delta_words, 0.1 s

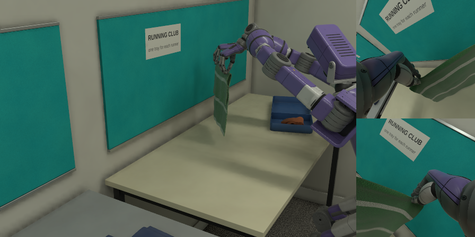R 202 435 2079, -47 88 9, -86 -48 16, 0, tips 13 38 125, 20 52 126, 4 52 126, -12 46 122. L 223 435 1880, -12 99 -1, 99 12 11, 0, tips 14 -37 126, 22 -52 126, 4 -52 126, -13 -46 122. Base. Camera 823, -1 34 94, 100 2 0

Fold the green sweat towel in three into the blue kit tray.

R right 1 away 1 tipaway 0 open 1t505528489i499482493m500492496r500501500 L right 1 tipaway 0t503471488i497518492m501508496r500499500 B503467479
